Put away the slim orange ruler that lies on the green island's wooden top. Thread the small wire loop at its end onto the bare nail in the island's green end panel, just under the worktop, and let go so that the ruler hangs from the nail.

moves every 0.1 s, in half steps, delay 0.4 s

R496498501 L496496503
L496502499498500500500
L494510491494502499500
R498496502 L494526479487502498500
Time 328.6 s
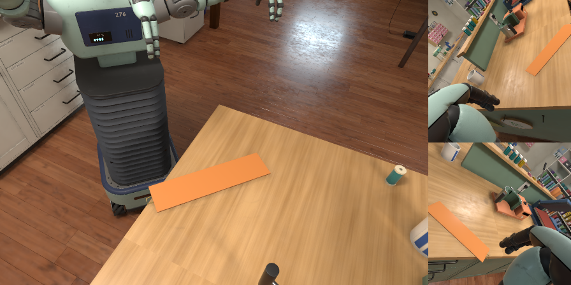C548 R467588404500600500534500406081t513490603i518589604m503590605e385545414 L539589457500600500466500594081t513510603i518411604m503410605e545592534

L493544469482504499500
L490560457476506500500
L489574449469506499500
L488580443467506498500
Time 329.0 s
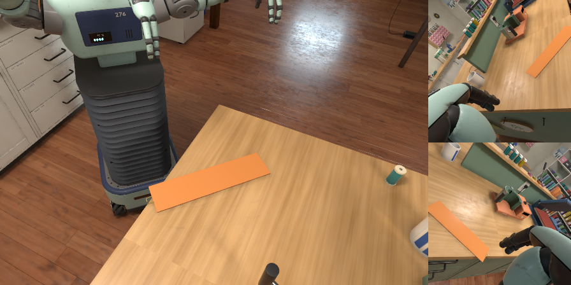C548 R467588404500600500534500406081t513490603i518589604m503590605e385545414 L539592455500600495466504594081t513510603i518411604m503410605e545595535

L488582441465508498500
L488582441465508498500e486612490
L486582442465508500500e477624482
L483576438469506499500e472616470
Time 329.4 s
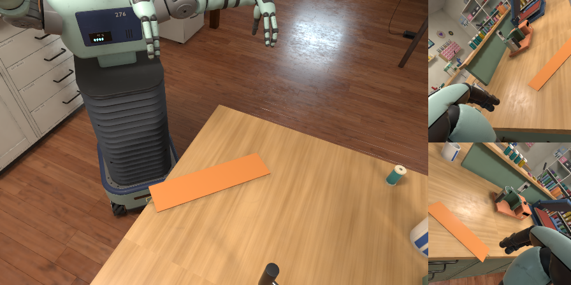C548 R468588404500600500534500406081t513490603i518589604m503590605e385545414 L537608443500597475470524593081t513510603i518411604m503410605e545610537

L480568432478504500500e478592455
L472554424492500499500e494558432
L465538415504498499500e512524407
L460526408512496500500e521498387
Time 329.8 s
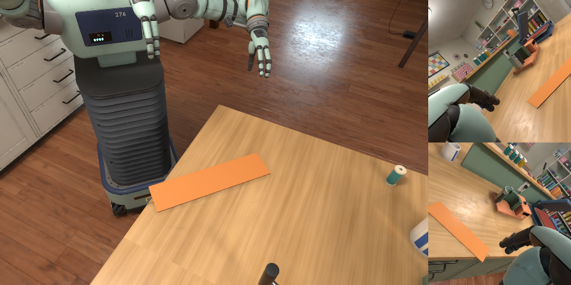C548 R468588404500600500534500406081t513490603i518589604m503590605e385545414 L535626429499588453475545586081t513510603i518411604m503410605e541634533

R496498501 L459518404521492502500e520486369
L459512402525490502500e507482357
L457512402527492501500e491486355
L457512402527492501500
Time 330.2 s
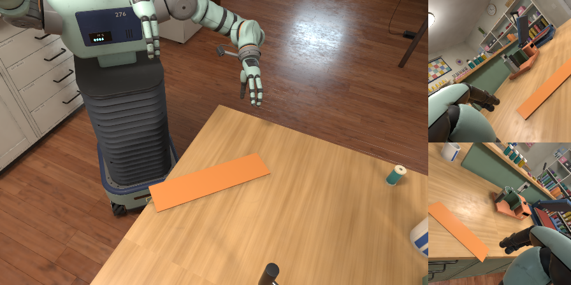C548 R468588404500600500534500406081t513490603i518589604m503590605e385545414 L528637410499589454475544586081t513510603i518411604m503410605e542640514

L457510402525492502500
L457510402525492502500
L457512402524492500500
L458510410522492500500
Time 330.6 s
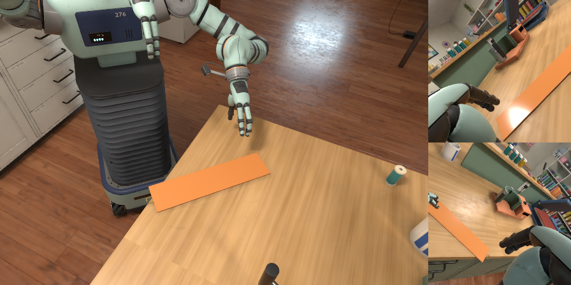C548 R468588404500600500534500406081t513490603i518589604m503590605e385545414 L519641389500596473468526591081t513510603i518411604m503410605e541637483

L462508421520492501500
L472506442514494500500
L481502463508496501500
L491500481504498499500
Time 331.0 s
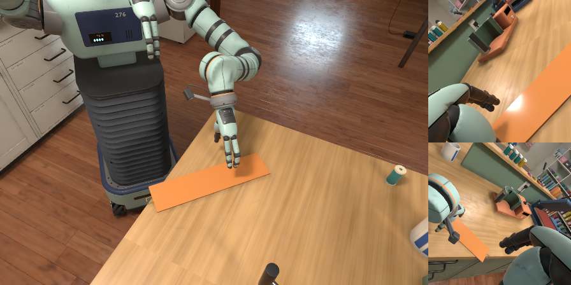C548 R467588404500600500534500406081t513490603i518589604m503590605e385545414 L510644368500600492463508592081t513510603i518411604m503410605e529631457

hold
hold
L498496502
hold
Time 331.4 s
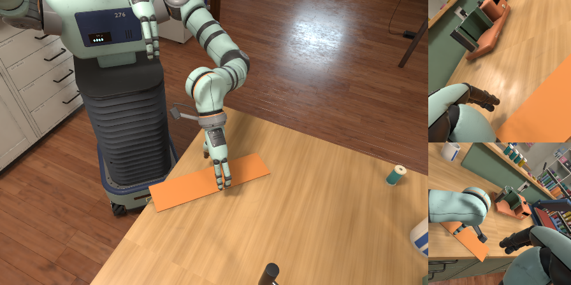C548 R467588404500600500534500406081t513490603i518589604m503590605e385545414 L506646359500600500460500592081t513510603i518411604m503410605e520627447

hold
hold
L497492505
hold
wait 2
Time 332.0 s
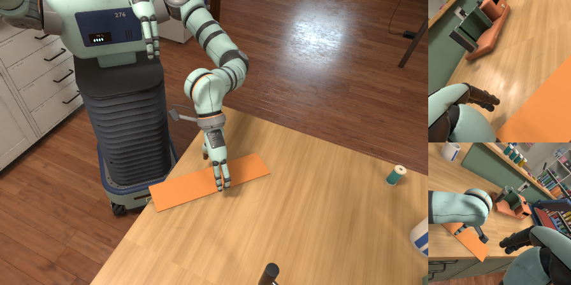C548 R467588404500600500534500406081t513490603i518589604m503590605e385545414 L506646359500600500460500592081t513510603i518411604m503410605e520627447

L498504500502500500500
L500518498504500499500
L500530498506500497500
L498534500
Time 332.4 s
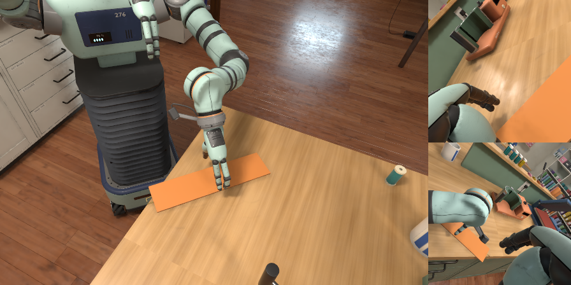C548 R467588404500600500534500406081t513490603i518589604m503590605e385545414 L506646359500600500460500592081t513510603i518411604m503410605e520627447

L498530502
L498526502
L499522504
hold
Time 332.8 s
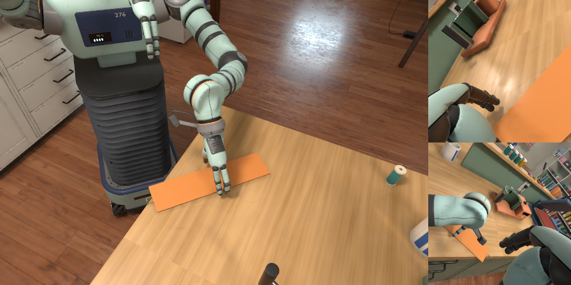C548 R467588404500600500534500406081t513490603i518589604m503590605e385545414 L506652359502600503460498592081t513510603i518411604m503410605e519629447

hold
Lm500503502
hold
Lm500503503
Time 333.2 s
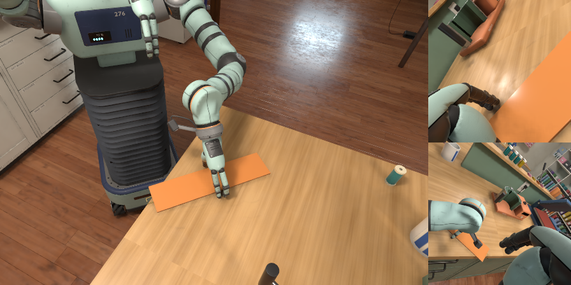C548 R467587404500600500534500406081t513490603i518589604m503590605e385545414 L506654359503600500460501592081t513510603i518411604m503408604e519631448

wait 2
Lt500495501i500505501m500508501
Lm500507501
Lt500494501i500505501
L500514502t500491501i500507500m500509501
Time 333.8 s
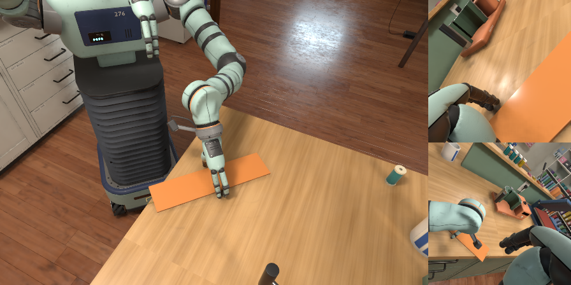C548 R467588404500600500534500406081t513490603i518589604m503590605e385545414 L506654359503600500460502592081t513511603i518411604m503409604e519631448

Lm500509502
Lt500495501i500507501
Li500509501
Li500509501
hold
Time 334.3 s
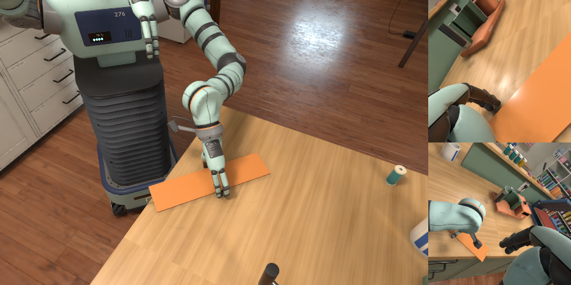C548 R467588404500600500534500406081t513490603i518589604m503590605e385545414 L506654359503600500460501592081t512507604i518415604m503411603e519631448

Li500509501
Li500509501
Lm500503502
Li500509501
hold
Lt500492501i500507501m500505501
Lt501479501i500515501m500510501
Lt502466499i500523500m500514501
Lt502463498i499526499m500515501
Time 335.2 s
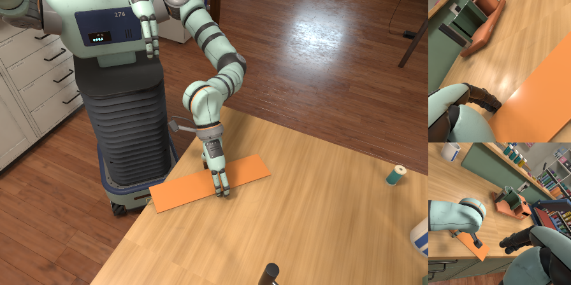C548 R467588404500600500534500406081t513490603i518589604m503590605e385545414 L506654359503600500460501592078t512505604i518419604m503411604e519631448

Lt502469498i499523499
Lt501477499i500519500m501506501
Lt502485499
Lt502483499i500516500m500505501
hold
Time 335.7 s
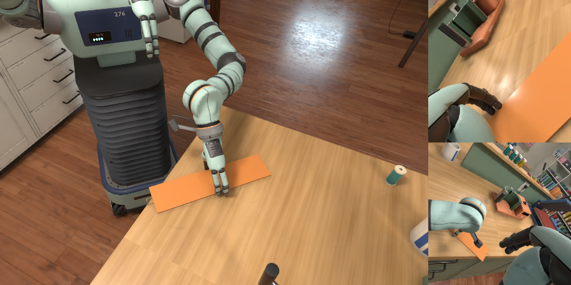C548 R467587404500600500534500406081t513490603i518589604m503590605e385545414 L506653359502600501460500592059t512494605i517424605m503420605e519630447

L500504500502500500500t502480498i500517499m500506500
L500514502502500502500
L500520502t502477498i500518499
L499520504504500501500
Lt502474497i500519499m500506500
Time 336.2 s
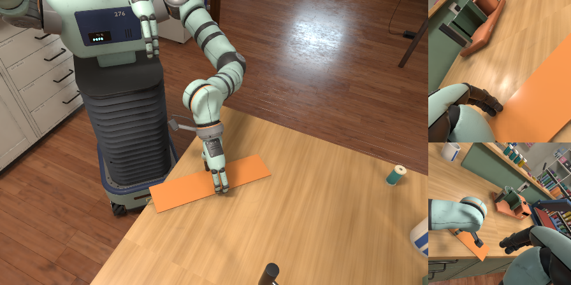C548 R467588404500600500534500406081t513490603i518589604m503590605e385545414 L506653359502600501460500591060t512495605i517425605m503421605e519630447

hold
Lt503473496i500521498m500507500
Lt503472496i500522498
Lt503471496i500523498m500507501
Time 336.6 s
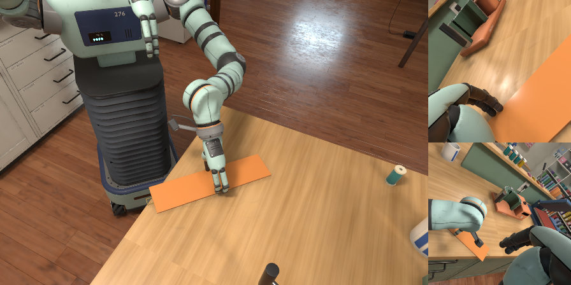C548 R467587404500600500534500406081t513490603i518589604m503590605e385545414 L506653359502600501459500591059t512495605i517425605m503422605e519630447

Lt503470495m500508500
Lt503468494i500524497
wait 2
L500516502
L500512502
L500504502
L500492502
L500480502
L498468502
L497466505
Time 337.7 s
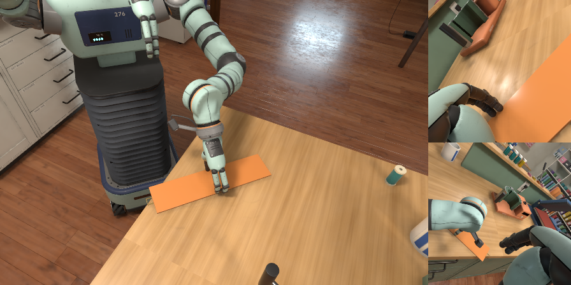C548 R467588404500600500534500406081t513490603i518589604m503590605e385545414 L506653359502600501459500591059t512495605i517425605m503422605e519630447

L497472505
L496482503
L498492500
hold
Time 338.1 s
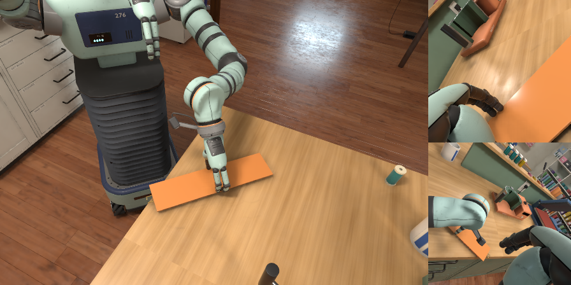C548 R468588403500600500534500406081t513490603i518589604m503590605e385545414 L507649358501600502459498591059t511495605i518425605m504422605e519628446

hold
hold
hold
hold
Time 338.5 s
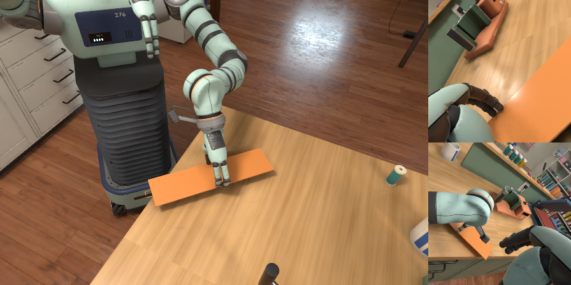C548 R467588404500600500534500406081t513490603i518589604m503590605e385545414 L506646359501600503459498591059t511495605i518425605m504422605e519627446

L498500502
hold
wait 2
L504492511498500500500
L514486522496500503500
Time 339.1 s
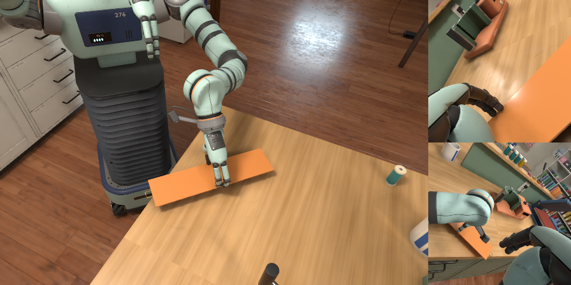C548 R467588404500600500534500406081t513490603i518589604m503590605e385545414 L506647359501600503459498591059t511495605i518425605m504422605e519627446

L529476538493498507500
L543468551490498510500
L556462565488498512500
L562458575486496515500
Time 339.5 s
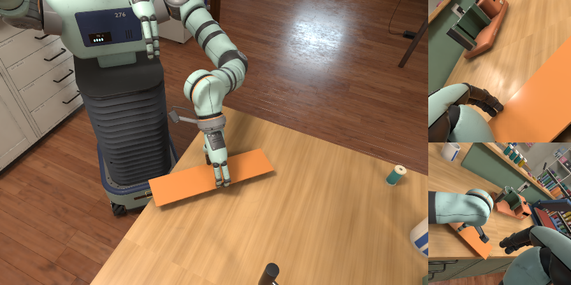C548 R467588404500600500534500406081t513490603i518589604m503590605e385545414 L507646360501600502459499591059t511495605i518425605m504422605e521627448

L567456580484496515500
L567456580486496515500
L566456578486496515500
L561458573486498513500
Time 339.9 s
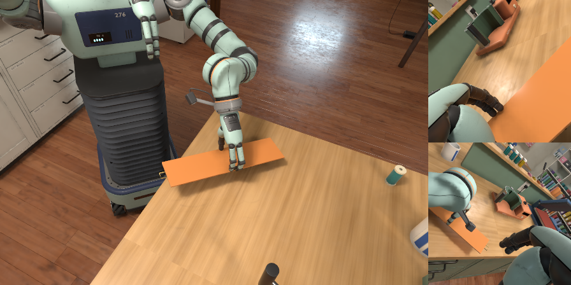C548 R467588404500600500534500406081t513490603i518589604m503590605e385545414 L518640371493600493458503591059t511495605i518425605m504422605e533629462

Re501494506 L537472546491498508500
Re501484516
R496500503 L509488515498500502500
R499504508 L534474543493498507500
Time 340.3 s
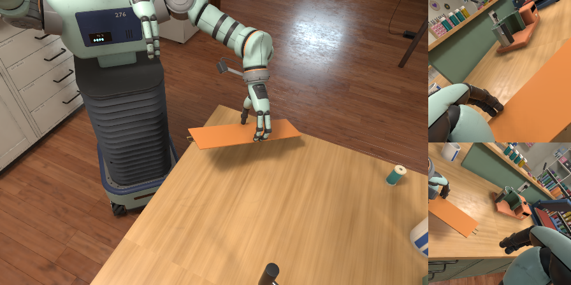C548 R468588404500600500534500406081t513490603i518589604m503590605e385545414 L532631388483597481455509589059t511495605i518425605m504422605e544629482

R505510519500498498500 L559462569488496512500e514504569
R512516532 L566460578484496515500e508510572
R514526544500498498500 L562470576484496515500e501518567
R517532552501496496500 L552490568483496517500
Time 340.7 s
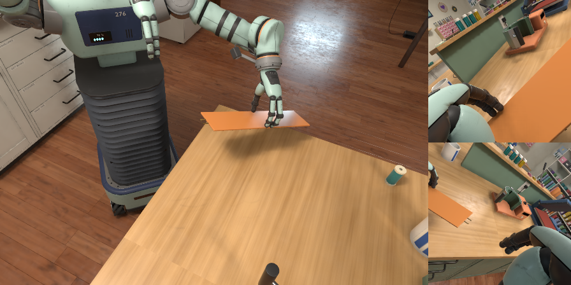C548 R467588404500600500534500406081t513490603i518589604m503590605e385542416 L537628394479595477454511588059t511495605i518425605m504422605e546628489

R519536553501496496500 L544518557481494520500
R520540555502496498500 L535552551481490522500
R520540557502496498500 L526578546479488522500e444598540
R522538559501496496500 L521594541478486524500e428606531
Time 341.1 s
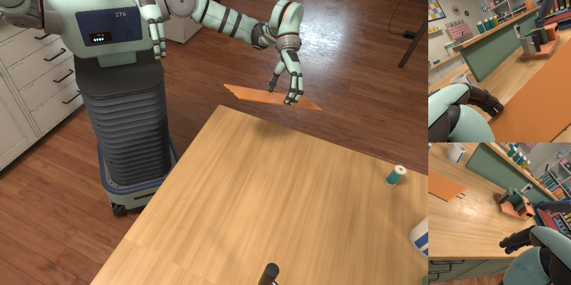C548 R471593412501600500536499407081t513490603i518589604m503590605e389544417 L551621409470589465450516585059t511495605i518425605m504422605e546632504

R522536559501496496500 L519600537478486526500e421598524
R520538557501496496500 L517602538478488526500e418586518
R520538557501496496500 L515604538478488524500e417572512
R520538557501496496500 L514602536478488524500e420560506
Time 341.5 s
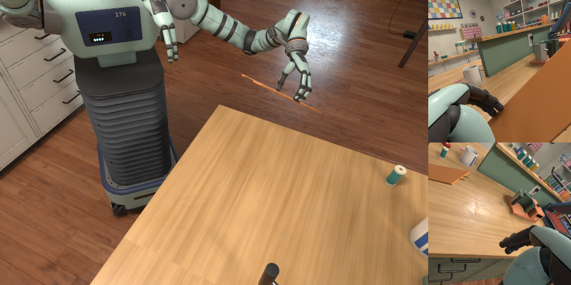C548 R476602424503600501539499408081t513490603i518589604m503590605e397546419 L558634419459576449441520578059t511495605i518425605m504422605e535652514

R520538555501496496500 L516602536478488524500e429548498
R516532548499496496500 L516602536478486526500e437540491
R513524538500496498500 L514602534480486526500e446530483
R509516527 L509600529480488524500e455522477
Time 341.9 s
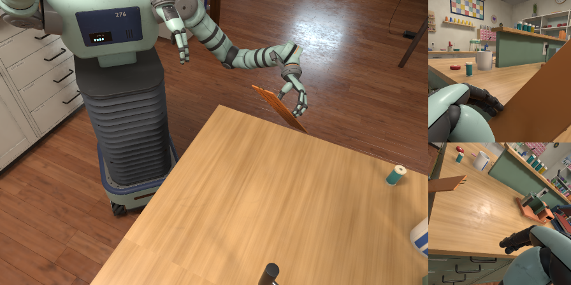C548 R482611436506600501541499409081t513490603i518589604m503590605e406549423 L563656427451557434430520568059t511495605i518425605m504422605e517668518

R503508516 L503600520482486523500e464518470
R499502506 L495600509486486523500
R498498502502500498500 L485600496490486522500
L479600485491486520500
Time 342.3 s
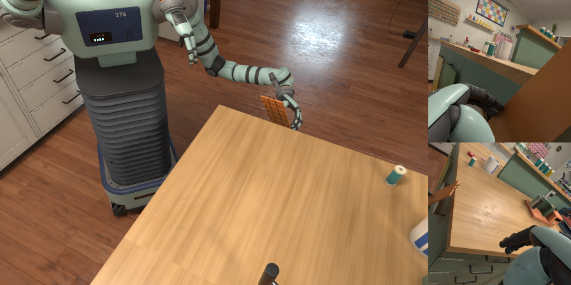C548 R486618446508600501544498410081t513490603i518589604m503590605e413552427 L566679434449535421420516558059t511495605i518425605m504422605e505675515

L477596482493486519500
L477584482495486517500
L481566485498490513500
L488542488500494510500
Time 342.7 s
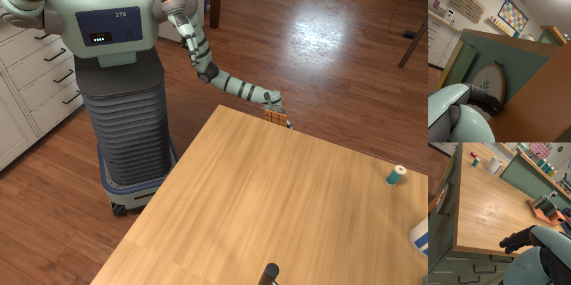C548 R487619447509600502544498410081t513490603i518589604m503590605e414552427 L565701435454517413413507548059t510495605i518425605m504422605e499678507

L491522493499496506500
hold
L498498500
hold
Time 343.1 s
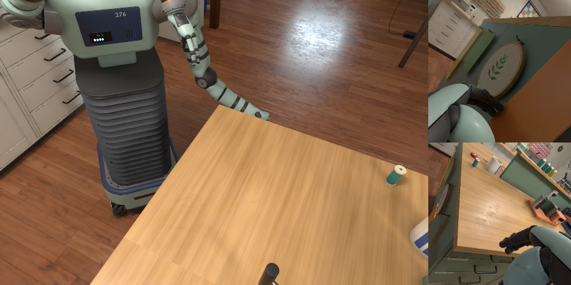C548 R487619447509600502544498410081t513490603i518589604m503590605e414552427 L561718431460507409409498540059t510495605i518425605m504422605e500677499

hold
hold
hold
R494494501 L498492500
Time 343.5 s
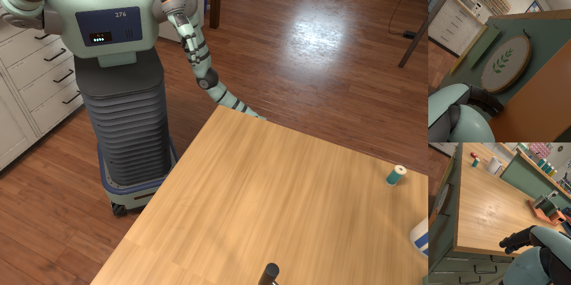C548 R487619447509600502544498410081t513490603i518589604m503590605e414552427 L561721430461506408408496539059t510495605i518425605m504422605e501677498

hold
hold
L498494500
hold
hold
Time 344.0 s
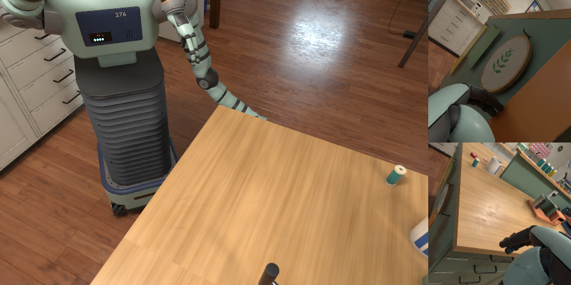C548 R486619447509600502544498410081t513490603i518589604m503590605e413552427 L561721430461507408408496539059t510495605i518425605m504422605e500677498

R496496503 L496494499
L493494495498500500500
L490494490496500503500
L487494486496500503500
L487494486496500503500
L490494488
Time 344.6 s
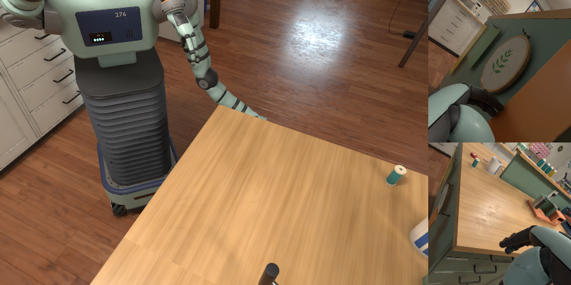C548 R486619447509600502544498410081t513490603i518589604m503590605e413552427 L560720429461506408408496539059t510495605i518425605m504422605e500677498

L492498489
L492500491
L494498491
L494498491
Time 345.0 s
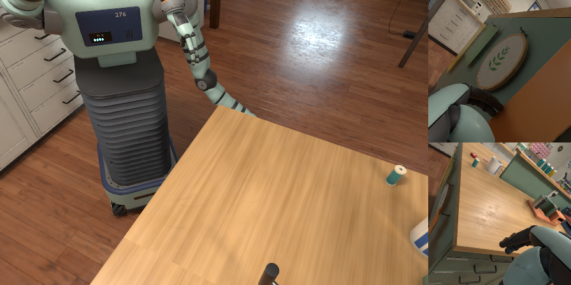C548 R486619447509600502544498410081t513490603i518589604m503590605e413552427 L558720426461503408408495539059t510495605i518425605m504422605e499677496

L492500491
L493502493
L495500495
L497498496
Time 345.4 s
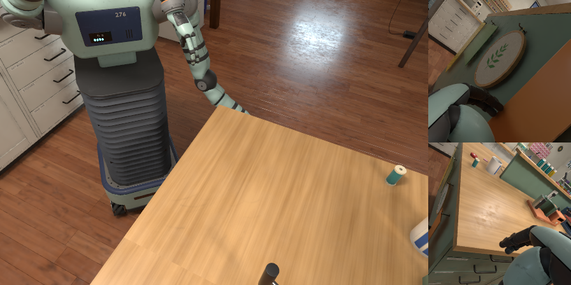C548 R486619447509600502544498410081t513490603i518589604m503590605e413552427 L557721424460503408408495539059t510495605i518425605m504422605e499677495

L498498498
hold
hold
Lt504471496i499523498
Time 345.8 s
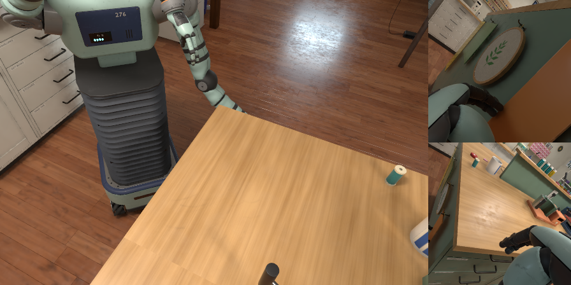C548 R486619447509600502544498410081t513490603i518589604m503590605e413552427 L556722422461503408408495539059t510495605i518425605m504422605e500676493

Lt503483500i499512501m500502500
Lt502504501i499497502m500493501
Lt502514499i500487499m500489500
Lt502519497i500486498m500489500
Lt501513497m500494499
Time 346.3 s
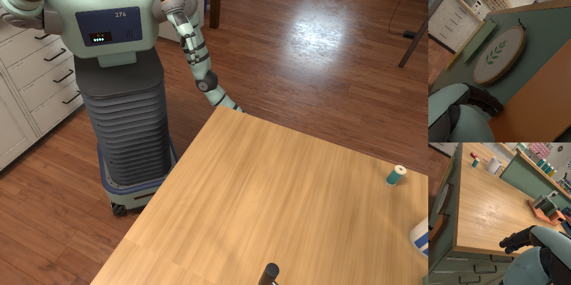C548 R486619447509600502544498410081t513490603i518589604m503590605e413552427 L556722422460503408408495539059t511494605i518425606m504422605e500676493

Lt500505499
hold
hold
hold
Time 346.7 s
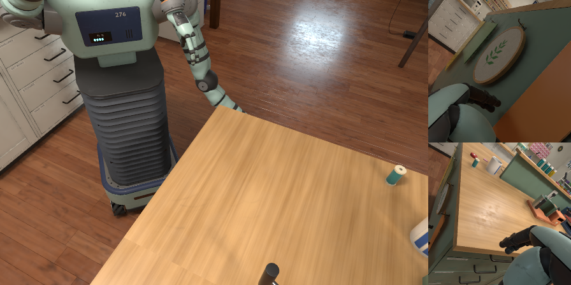C548 R486619447509600502544498410081t513490603i518589604m503590605e413552427 L556722422460503408408495539081t513510603i518411604m504410605e500676493

L498496502
L499496506
L502494512
L507492519
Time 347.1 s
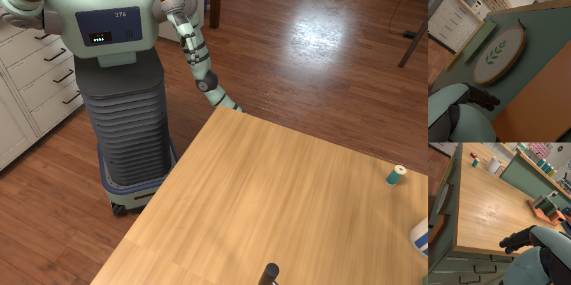C548 R486619447509600502544498410081t513490603i518589604m503590605e413552427 L556722422460503408408495539081t513511603i518412605m504410605e500676493

L511488530
L516480546
L521474553
L522470555
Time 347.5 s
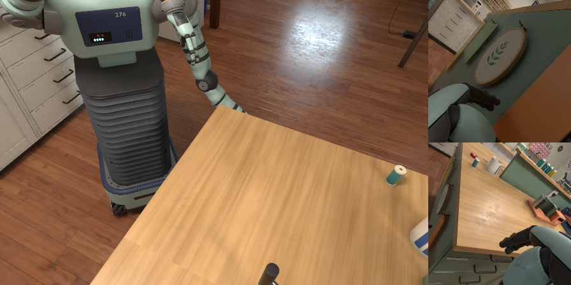C548 R486619447509600502544498410081t513490603i518589604m503590605e413552427 L558722424461503408408495539081t513510603i518412605m504410605e500676495

L519470550
L512476534
L508484521
hold
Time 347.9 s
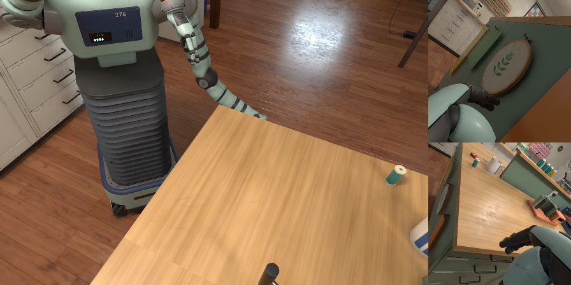C548 R486619447509600502544498410081t513490603i518589604m503590605e413552427 L562718435461504408408495539081t513511603i518412605m504410605e500677502

hold
hold
hold
hold
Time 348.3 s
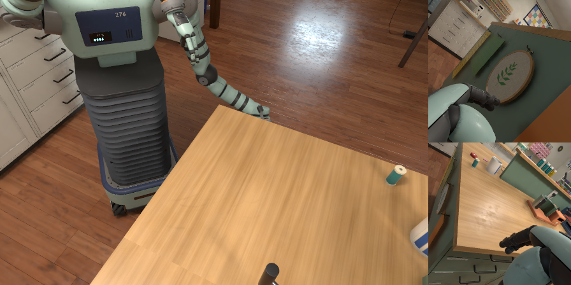C548 R486619447509600502544498410081t513490603i518589604m503590605e413552427 L565715440461503408408495539081t513511603i518412605m504410605e500678506

L498494502
hold
hold
hold
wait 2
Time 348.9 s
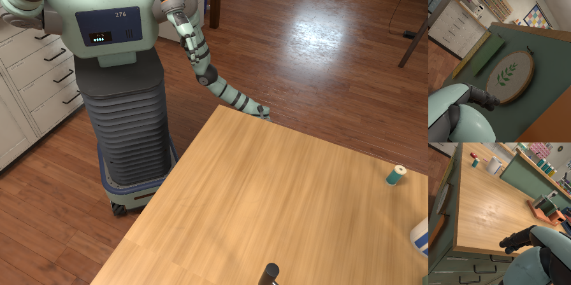C548 R486619447509600502544498410081t513490603i518589604m503590605e413552427 L565715441461503408408495539081t513511603i518412605m504410605e500678506

L498496500
hold
hold
hold
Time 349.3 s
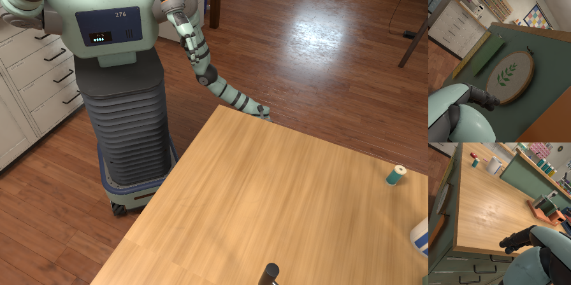C548 R486619447509600502544498410081t513490603i518589604m503590605e413552427 L565715440461503408408495539081t513511603i518412605m504410605e500678506

hold
hold
hold
hold
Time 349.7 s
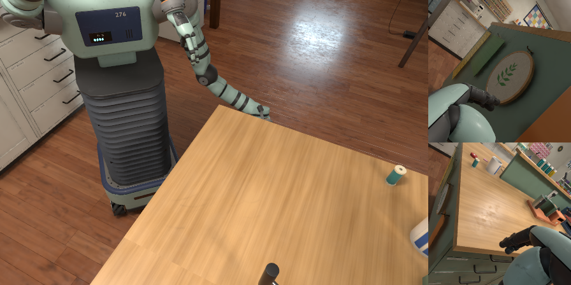C548 R486619447509600502544498410081t513490603i518589604m503590605e413552427 L565715440461503408408495539081t513511603i518412605m504410605e500678506

done
